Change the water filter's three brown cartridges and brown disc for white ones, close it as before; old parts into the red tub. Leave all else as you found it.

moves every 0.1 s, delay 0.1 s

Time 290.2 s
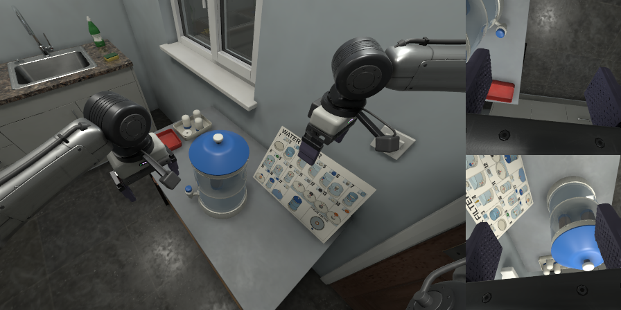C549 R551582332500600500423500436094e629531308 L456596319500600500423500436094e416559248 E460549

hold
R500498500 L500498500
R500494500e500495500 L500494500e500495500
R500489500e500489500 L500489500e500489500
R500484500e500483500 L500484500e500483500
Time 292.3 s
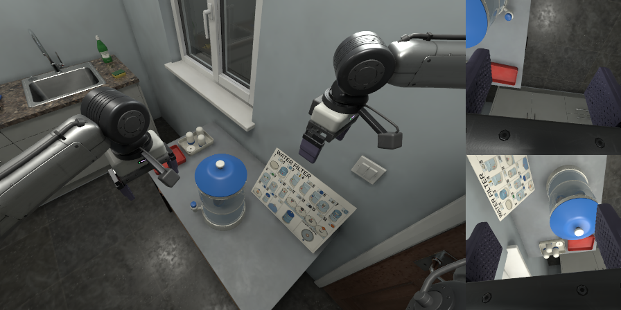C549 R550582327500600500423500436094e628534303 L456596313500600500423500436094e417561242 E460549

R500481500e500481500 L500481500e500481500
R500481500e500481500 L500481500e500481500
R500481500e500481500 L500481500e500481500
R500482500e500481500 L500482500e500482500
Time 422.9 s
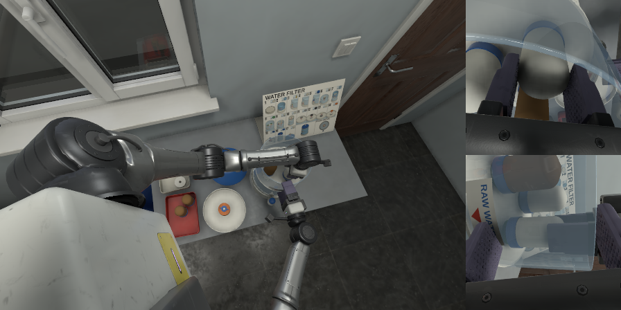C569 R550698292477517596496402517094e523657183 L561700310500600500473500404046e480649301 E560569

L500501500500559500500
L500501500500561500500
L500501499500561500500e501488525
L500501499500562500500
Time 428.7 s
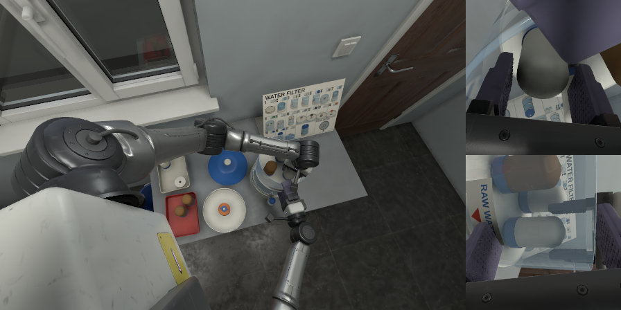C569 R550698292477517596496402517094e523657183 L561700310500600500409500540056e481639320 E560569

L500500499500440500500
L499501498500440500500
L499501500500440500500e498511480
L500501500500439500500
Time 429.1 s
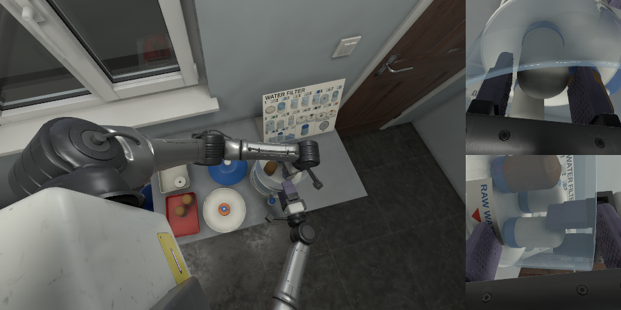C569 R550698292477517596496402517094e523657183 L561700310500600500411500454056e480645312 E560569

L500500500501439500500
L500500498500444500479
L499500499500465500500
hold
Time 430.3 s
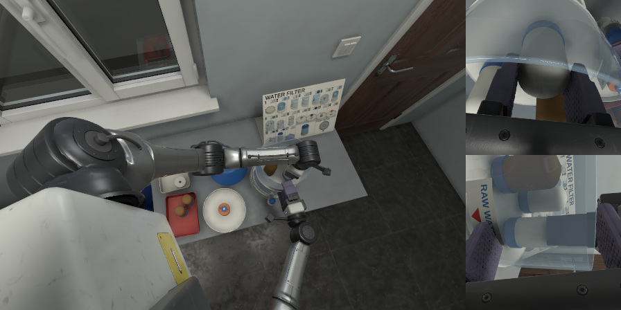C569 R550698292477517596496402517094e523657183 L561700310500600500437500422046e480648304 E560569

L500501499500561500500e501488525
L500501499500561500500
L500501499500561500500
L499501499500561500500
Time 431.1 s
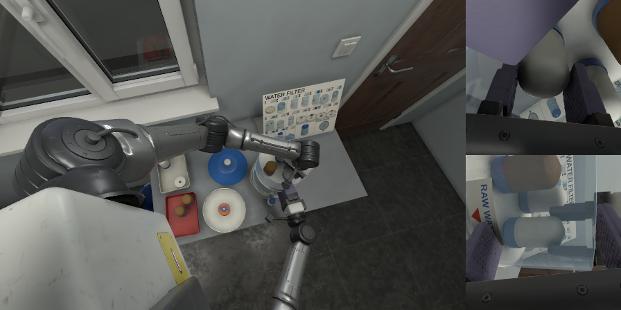C569 R550698292477517596496402517094e523657183 L561700310500600500439500579046e482638321 E560569

L499501499500560500500
L499501499500560500500
L499501500499560500500
L499501500500561500500
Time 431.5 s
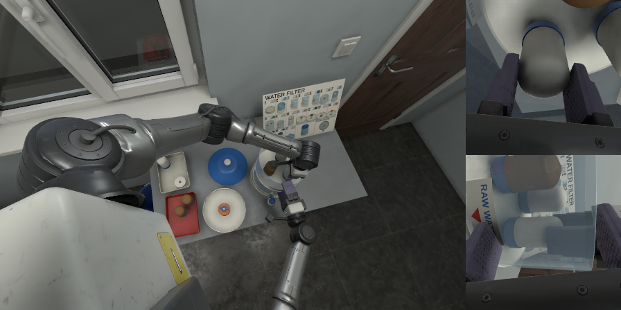C569 R550698292477517596496402517094e523657183 L561700310500600500524500597046e484633327 E560569

L499501500500561500500e507485511
L499501500500561500500
L499501500500560500500
L499501500500560500500
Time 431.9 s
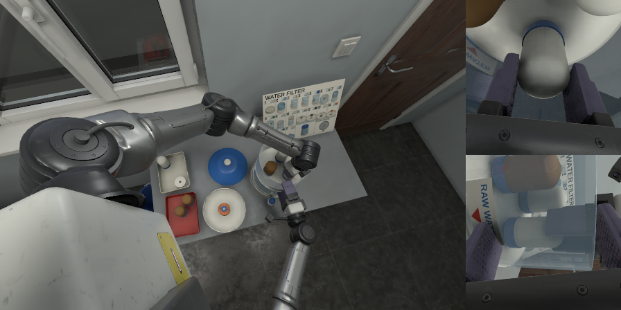C569 R550698292477517596496402517094e523657183 L561701310500600500591500542046e487627331 E560569

L499501500500560500500
L499501500500560500500
L500502500501560500500
L500502500501561500500
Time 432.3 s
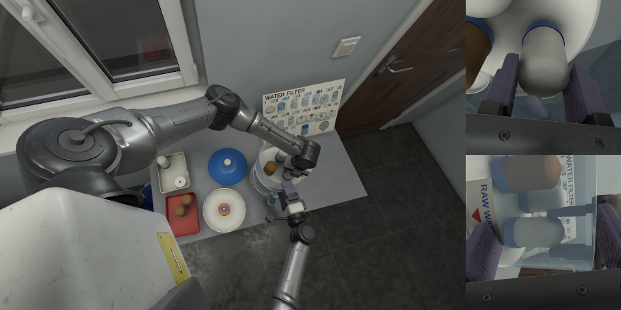C569 R550698293477517596496402517094e523657183 L561701310500600499589500455046e490622334 E560569

L500502500500561500500e509488504
L500503500500560500500
L500503500500560500500
L500503500500556500500
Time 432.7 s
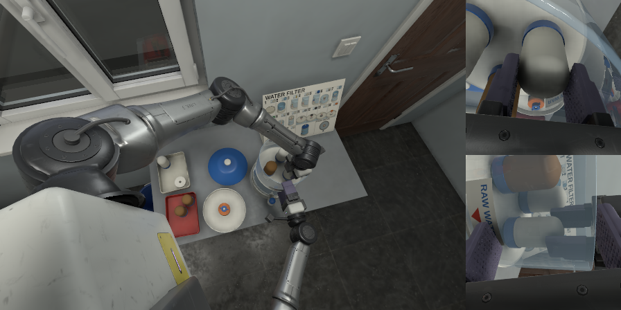C569 R550698292477517596496402517094e523657183 L561701310500600500521500402046e493617336 E560569

L500502500500536499500
L500502499500515499500
hold
hold
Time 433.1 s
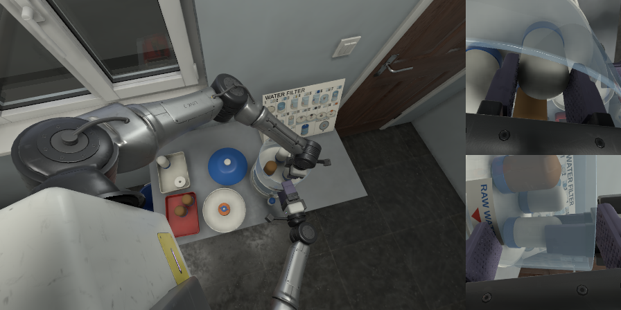C569 R550698293477517596496402517094e523657183 L561701310500600499479500402046e494615336 E560569

L499502500501502500514
hold
hold
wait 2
L500500498500501500500
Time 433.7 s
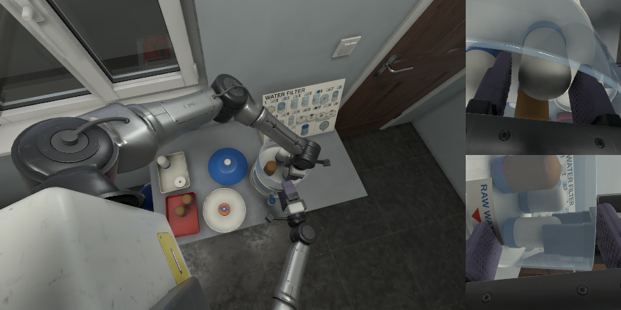C569 R550698293477517596496402517094e523657183 L561701310500600500478500402060e494615336 E560569

L500499499
L500495499500501500500
L500489500500501500500
L499482500500502500500
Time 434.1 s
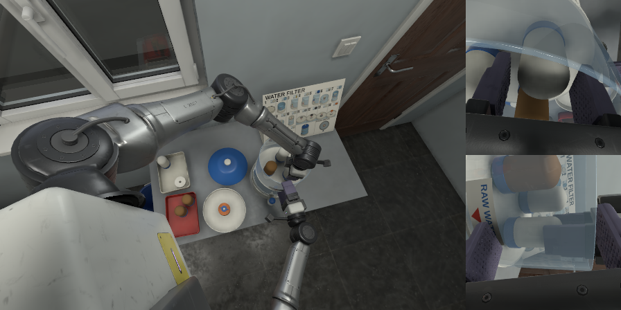C569 R550698293477517596496402517094e523657183 L561700310500600500477500403060e494615336 E560569

L496477500500504500503
L484479503500505500500
L470486506500506501500
L460495508500506501500e471489523
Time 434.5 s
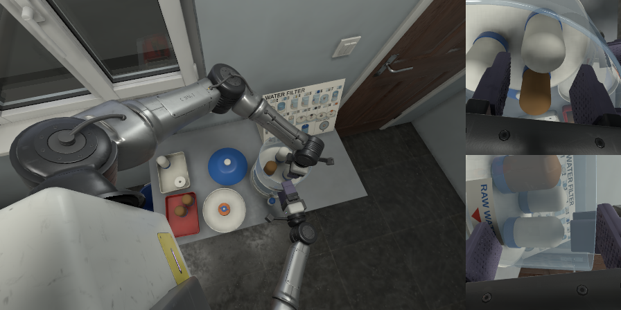C569 R550698293477518596496402517094e523657183 L559691310501600500472501404063e491610342 E560569

L460500508499506500500
L466502507499505500500
L476503504
L489502501500501500500
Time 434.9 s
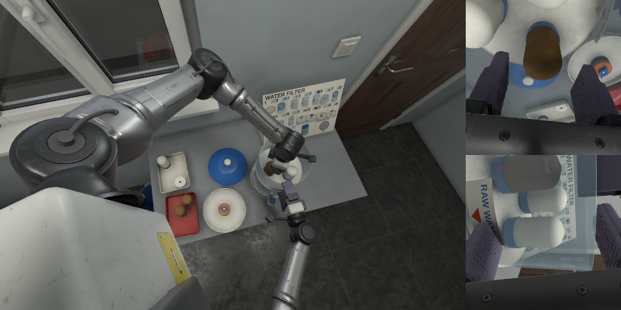C569 R550698292477517596496402517094e523657183 L542690314500600500464500407063e479607350 E560569

L496501500
hold
hold
L500509499500507501500
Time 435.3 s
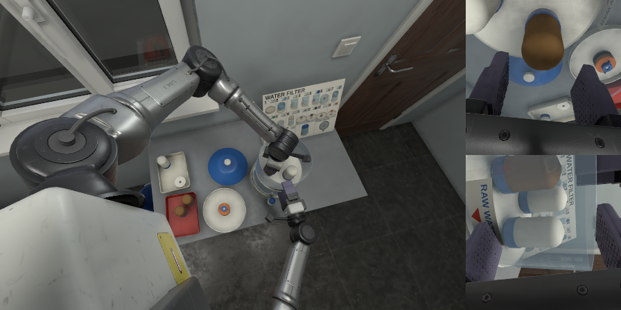C569 R550698293477517596496402517094e523657183 L540691315500600500463500407063e477607352 E560569

L501519499500515500500e516495496
L501524499500513500500e525487495
L501522501500507500472e526486494
L500516500500503500500e517492495
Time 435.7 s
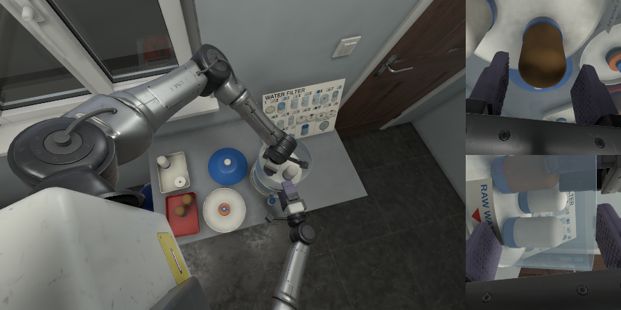C569 R550698293477517596496402517094e523657183 L540698314500600500449500414063e483604350 E560569

hold
hold
hold
hold
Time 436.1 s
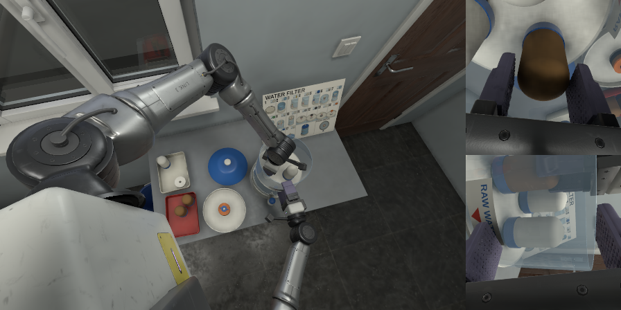C569 R550698292477517596496402517094e523657183 L540701315500600500447500415048e487602349 E560569

hold
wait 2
L499501500500497500500
L499502500500493500500
L499503500500483500500
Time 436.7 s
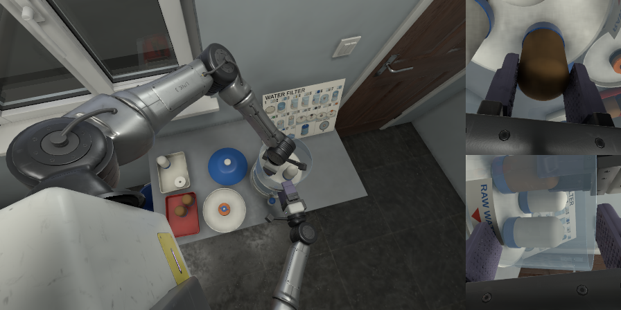C569 R550698293477517596496402517094e523657183 L540701315500600500448500414046e487603349 E560569

L499503500500472500500
L499502499500459500500
L499502499500447500500
L499502499500440500500e491511499
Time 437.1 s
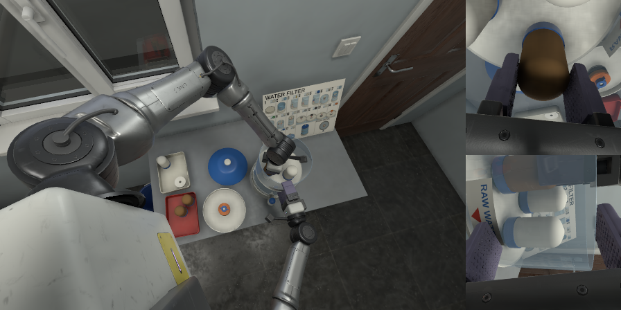C569 R550698292477517596496402517094e523657183 L540701315500600500484500401046e485605349 E560569

L499501499500439500500
L499501499500438500500
L499501499500439500500
L499501499500439500500
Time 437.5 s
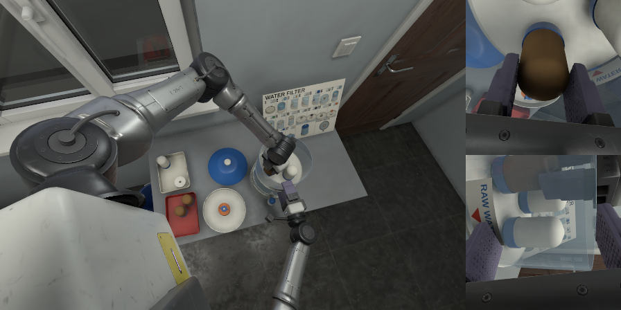C569 R550698292477517596496402517094e523657183 L540701315500600500566500425046e481610348 E560569

L499501499500439500500
L500501499500439500500e491511496
L500501499500440500500
L500501499500440500500
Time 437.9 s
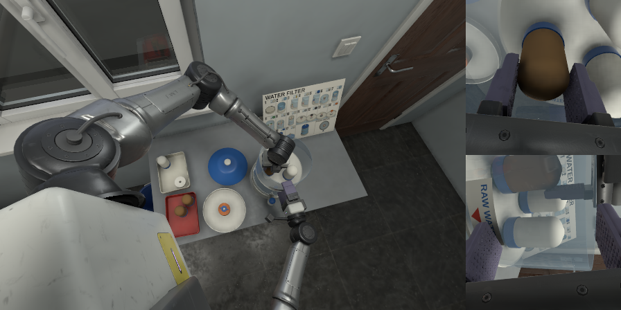C569 R550698292477517596496402517094e523657183 L540701315500600500600500506046e476615347 E560569

L500501499500439500500
L500501499500439500500e491512495
L500501499500440499500
L500501499500440499500
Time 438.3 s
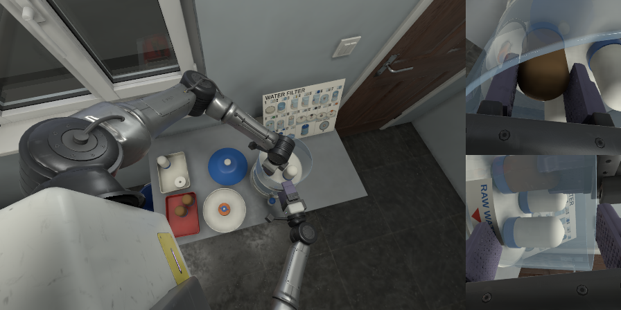C569 R550698292477517596496402517094e523657183 L540701315500600500557500582046e472621345 E560569

L500501499500440500500
L500501499500440500500
L500501499500439500500e492513491
L500501499500439500500
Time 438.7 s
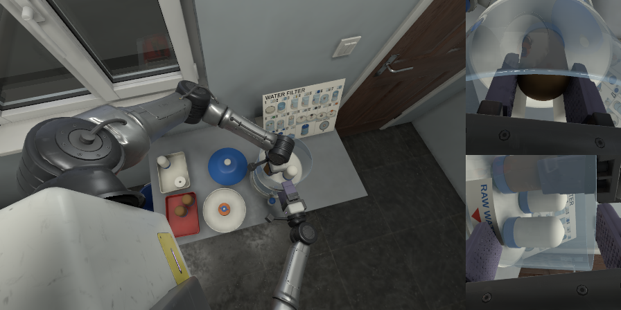C569 R550698292477517596496402517094e523657183 L540701315500600500472500596046e468627341 E560569

L500501500500440500500
L500501500500440500500
L500501500500439500500e493514487
L500501500500440500500
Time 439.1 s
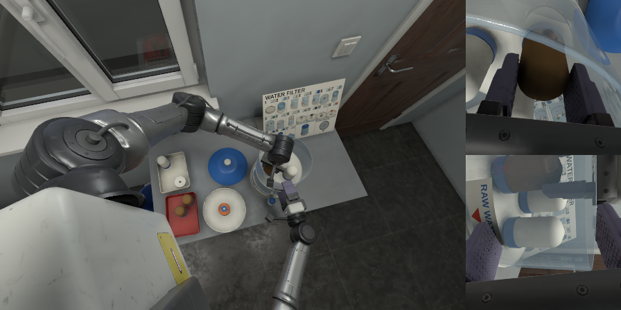C569 R550698293477517596496402517094e523657183 L540701315500600500407500537046e464633336 E560569

L500501500500440500500
L500501500500439500500
L500501500500439500500e494516482
L500501500500440500500e495518476
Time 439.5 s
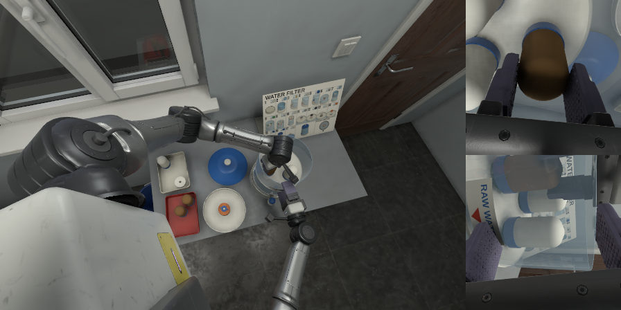C569 R550698293477517596496402517094e523657183 L540701315500600500413500451046e461640329 E560569

L501500499500441500500e494529454
L499501499500457500500e496526455
L499501499500481500500
L499501500
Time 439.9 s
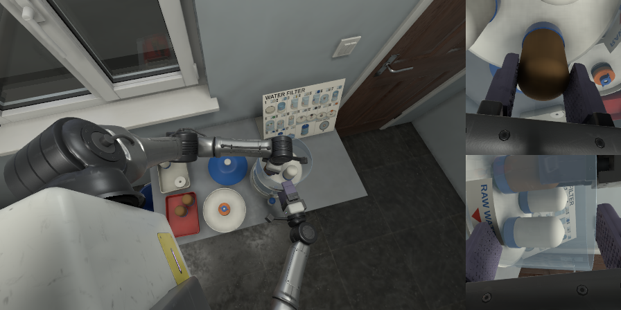C569 R550698292477517596496402517094e523657183 L540701315500600500475500403046e458650315 E560569

hold
L499501500500500500510
hold
hold
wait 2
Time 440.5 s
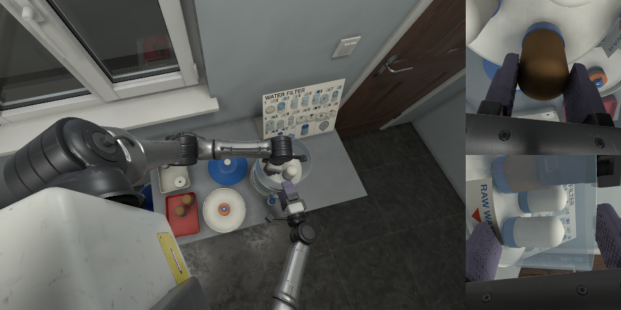C569 R550698292477517596496402517094e523657183 L540701315500600500478500402050e458651313 E560569

L500500499
L500500499500501500500
L500500499500518500500
L500500499500542500500
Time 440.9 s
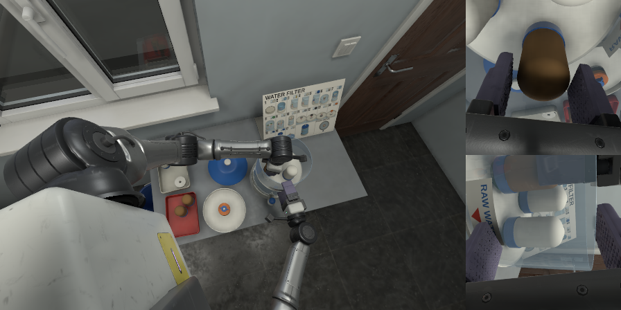C569 R550698292477517596496402517094e523657183 L540701315500600500475500403056e458651313 E560569

L500500500500556500500
L500500500500560500500
L499500500500561500500e504483526
L499500500499561500500
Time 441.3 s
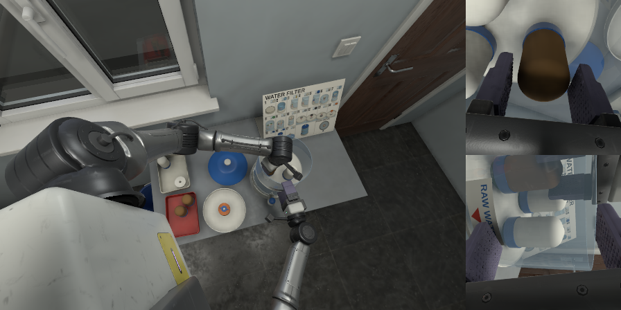C569 R550698292477517596496402517094e523657183 L540701315500600501412501452056e459646322 E560569

L499500500499560501500
L500500499500560500500
L500500499500560500500e508483519
L499500500500560500500
